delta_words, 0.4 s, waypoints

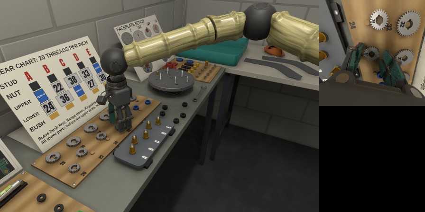R -137 482 653, 0 100 0, -61 0 79, 53. Camera 509, 1 53 85, 100 -1 0

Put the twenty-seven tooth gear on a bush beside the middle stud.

R down 5
